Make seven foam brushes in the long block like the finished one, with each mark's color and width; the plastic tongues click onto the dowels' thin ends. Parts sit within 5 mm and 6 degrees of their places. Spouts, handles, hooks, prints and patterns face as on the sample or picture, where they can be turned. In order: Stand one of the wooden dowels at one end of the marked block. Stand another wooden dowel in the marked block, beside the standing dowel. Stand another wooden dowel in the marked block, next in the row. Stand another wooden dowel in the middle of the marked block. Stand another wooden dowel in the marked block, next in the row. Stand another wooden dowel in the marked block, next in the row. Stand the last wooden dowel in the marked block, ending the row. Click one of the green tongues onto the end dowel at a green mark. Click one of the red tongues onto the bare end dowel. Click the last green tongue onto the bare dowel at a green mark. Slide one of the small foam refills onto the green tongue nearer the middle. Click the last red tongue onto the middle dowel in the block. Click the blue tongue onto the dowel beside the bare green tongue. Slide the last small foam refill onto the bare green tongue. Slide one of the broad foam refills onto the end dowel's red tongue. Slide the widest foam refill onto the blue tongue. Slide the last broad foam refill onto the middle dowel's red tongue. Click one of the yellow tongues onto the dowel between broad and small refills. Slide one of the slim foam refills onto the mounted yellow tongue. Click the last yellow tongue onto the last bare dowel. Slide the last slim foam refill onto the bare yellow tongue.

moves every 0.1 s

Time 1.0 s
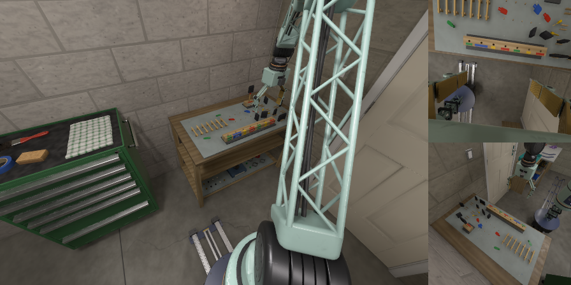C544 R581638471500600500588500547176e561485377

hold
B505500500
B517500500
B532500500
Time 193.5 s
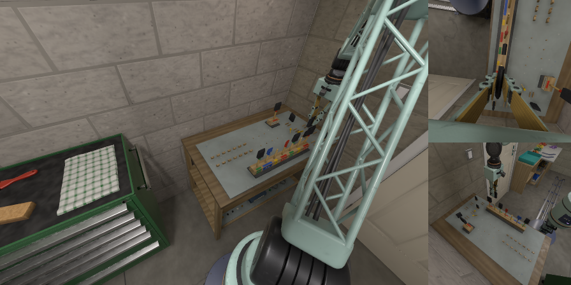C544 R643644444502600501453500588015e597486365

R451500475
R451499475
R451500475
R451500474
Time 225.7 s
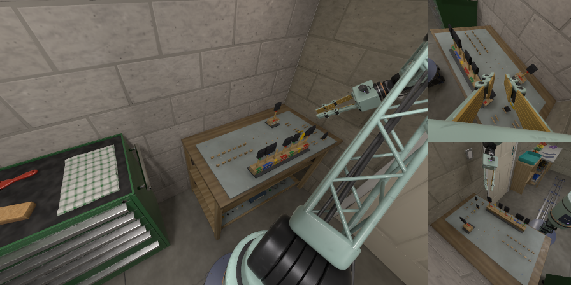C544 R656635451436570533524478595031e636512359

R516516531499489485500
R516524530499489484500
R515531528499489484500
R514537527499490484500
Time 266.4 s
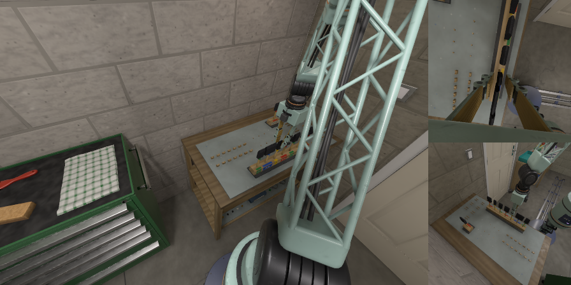C544 R594663419501600499552499414036e573476364

hold
R500498500
R500495500
R500489500
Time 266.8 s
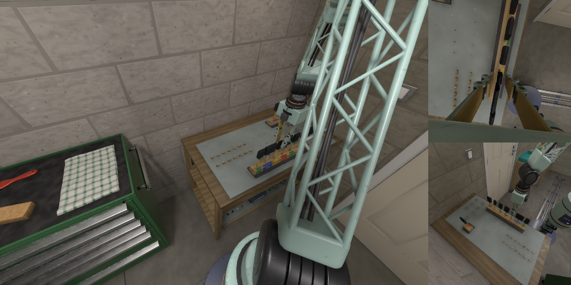C544 R594662419501600500552499414036e573475363

R500482500
R500475500
R500471500
R500470500
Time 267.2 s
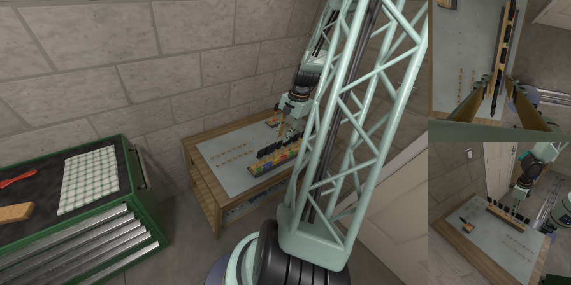C544 R594650419501600500552499414036e570470356

R500472500
R500477500
R500485501
R500492500
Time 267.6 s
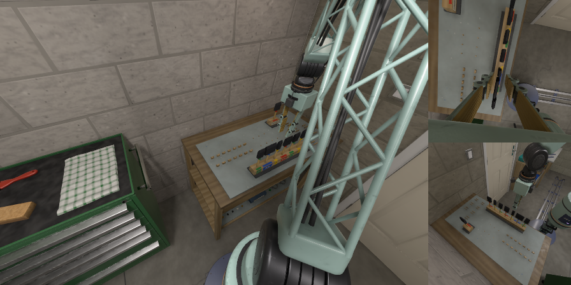C544 R594641419501600500552499414036e568465350

hold
hold
R500500500
hold
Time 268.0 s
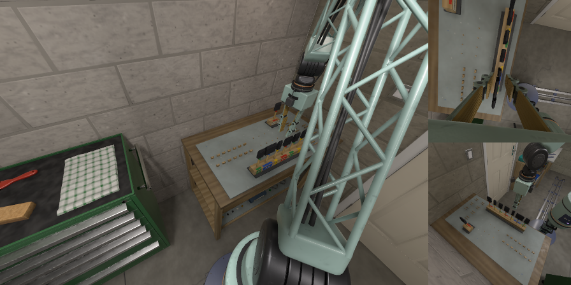C544 R594641419501600500552499414036e568465349

hold
hold
hold
hold
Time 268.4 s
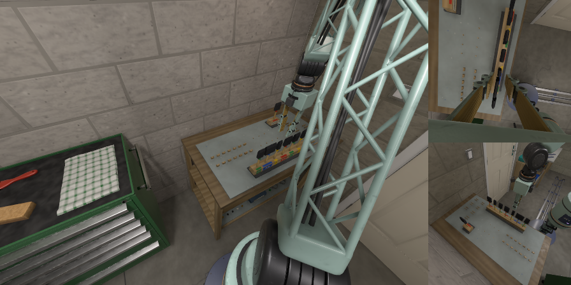C544 R594641419501600499552499414036e568465349

done
